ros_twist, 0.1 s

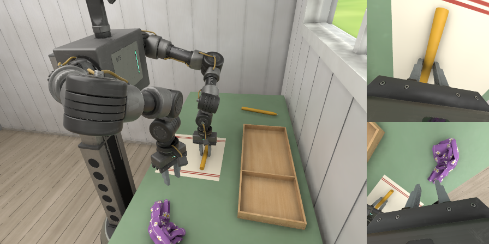R 384 -300 191, 0 0 -100, -50 -87 0, 36. L 432 48 15, 0 0 -100, -100 0 0, 28. Base. Camera 599 -807 746, -26 81 -53, 96 26 -7

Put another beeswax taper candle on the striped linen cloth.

right_twist: {linear: {x: 0.000, y: 0.000, z: 0.000}, angular: {x: 0.00, y: 0.00, z: 0.00}}
right_gripper: {position: 0.036}
left_twist: {linear: {x: 0.000, y: -0.003, z: 0.068}, angular: {x: 0.00, y: 0.00, z: 0.00}}
left_gripper: {position: 0.028}
cmd_vel: {linear: {x: 0.000, y: 0.000}, angular: {z: 0.00}}
